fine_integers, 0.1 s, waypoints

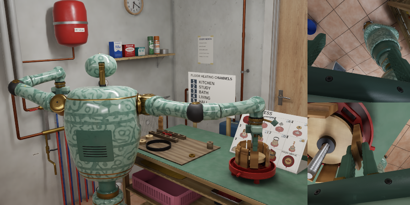R -80 -769 175, -2 1 -100, -100 9 2, 13. L 361 376 295, 0 0 -100, 0 -100 0, 110. Base. Camera -1484 -454 714, 97 12 -21, 11 -99 -3
-7965,-76872,17472,21144,-23132,-230,1304,36061,37567,29540,-31414,-14,11,11000,0,0,0

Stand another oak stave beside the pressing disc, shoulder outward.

-8051,-76883,17042,21160,-23163,-135,5,36091,37603,29511,-31416,-14,9,11000,7,9,3
